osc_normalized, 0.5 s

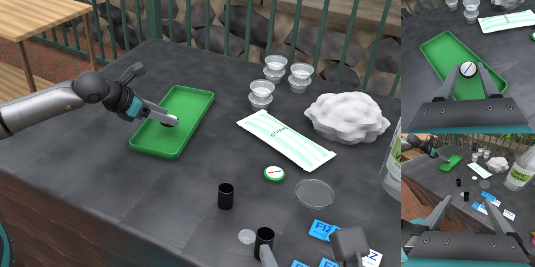R 444 -56 224, 15 85 -50, 98 -19 -3, 80. L 348 504 59, 73 28 -63, 36 -93 1, 45. Camera 260 -326 647, 16 77 -61, 98 -20 0

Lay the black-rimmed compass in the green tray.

[0.000, 0.000, 0.000, 0.000, 0.000, 0.000, -1.00, -0.040, 0.026, -0.178, 0.000, 0.000, 0.000, 0.07]
